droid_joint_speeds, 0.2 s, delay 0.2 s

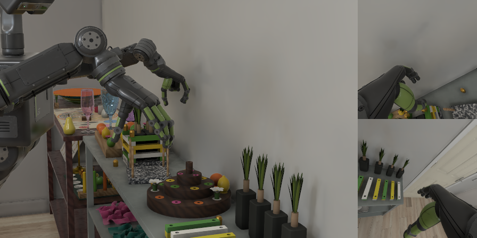R joints 80 86 -53 109 -103 85 -147, 432 -453 318, 0 0 -100, 98 -22 0, 96, tips 15 -12 123, 21 106 124, 4 106 125, -13 107 122, -28 104 102. L joints 86 69 -70 117 53 -97 64, 478 373 265, 1 16 -99, -89 -44 -8, 53, tips 15 -13 125, 23 -81 125, 6 -80 125, -10 -40 66, -21 -39 59. Torso joints 420. Base. Camera 532 -1556 580, -2 98 -19, 100 2 1

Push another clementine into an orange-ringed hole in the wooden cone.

[0.00, 0.00, 0.00, 0.00, 0.00, -0.01, -0.01, 0.00, 0.000, 0.000, 0.000, 0.000, 0.000, 0.000, 0.000, 0.000, 0.000, 0.000, 0.000, 0.000, 0.000, 0.000, 0.000, 0.01, 0.57, 0.17, -0.03, 0.17, 0.17, -0.45, 0.45, 0.000, 0.000, 0.000, 0.000, 0.000, 0.000, 0.000, 0.000, 0.000, 0.000, 0.000, 0.000, 0.000, 0.000, 0.000, 0.000, 0.000, 0.000, 0.00]
